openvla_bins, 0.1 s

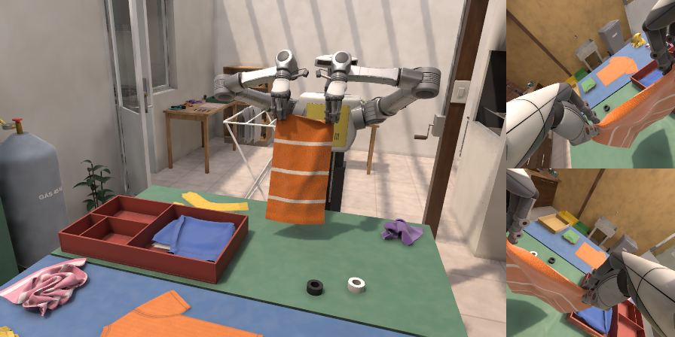R 115 -207 1413, -2 94 34, -28 32 -91, 0, tips 17 41 135, 26 55 136, 9 55 138, -11 51 132. L 294 -187 1364, -2 94 33, 29 -31 90, 0, tips 17 -39 134, 26 -54 136, 2 -52 135, -11 -50 131. Base. Camera 1595, 2 -94 -34

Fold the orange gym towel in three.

128 128 128 128 128 128 0 128 128 128 128 128 128 128 128 128 128 128 128 128 129 127 128 128 128 0 128 128 128 128 128 128 128 128 128 128 128 128 109 128 128
